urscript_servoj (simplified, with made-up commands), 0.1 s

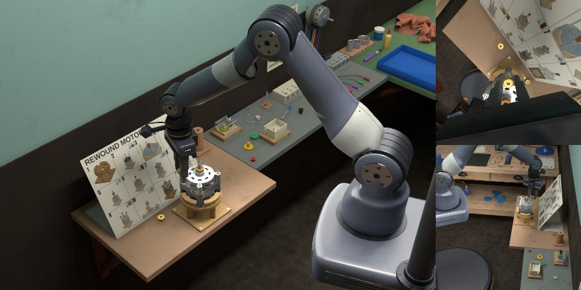R joints 5 51 78 0 51 131, 566 -44 157, 0 0 -100, 70 -71 0, 27. Torso joints 496. Base. Camera 54 1064 1189, 27 -74 -62, -94 -34 -1
servoj([0.0859, 0.8872, 1.3581, -0.0023, 0.8971, 2.2816])
rq_move(192)
set_torso([0.496])
set_base([0.000, 0.000, 0.0000])

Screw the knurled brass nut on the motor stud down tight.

servoj([0.0852, 0.8847, 1.3630, -0.0036, 0.8885, 1.8006])
set_base([0.000, 0.000, -0.0005])
